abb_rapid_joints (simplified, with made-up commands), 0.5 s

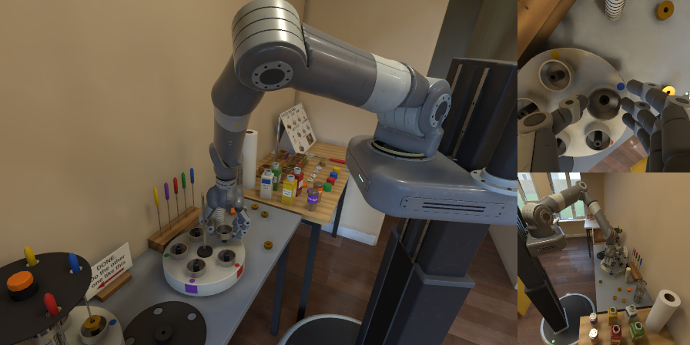R joints -35 71 -48 119 82 45 72, 498 -94 109, 5 -10 -99, -95 -32 -1, 50, tips 0 -37 175, 30 43 178, 0 36 178, -30 44 178. Torso joints 934. Base. Camera 369 643 677, 3 -90 -44, -100 -6 5
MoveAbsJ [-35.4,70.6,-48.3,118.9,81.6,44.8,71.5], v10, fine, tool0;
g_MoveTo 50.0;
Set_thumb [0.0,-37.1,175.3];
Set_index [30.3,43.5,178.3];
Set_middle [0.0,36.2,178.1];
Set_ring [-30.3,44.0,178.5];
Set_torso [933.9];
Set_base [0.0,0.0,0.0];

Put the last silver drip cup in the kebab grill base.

MoveAbsJ [-34.3,73.6,-46.2,117.1,85.4,43.9,70.0], v60, fine, tool0;
g_MoveTo 35.4;
Set_thumb [0.0,-28.9,173.3];
Set_index [30.3,43.8,178.3];
Set_middle [0.0,22.1,175.2];
Set_ring [-30.3,43.7,178.4];
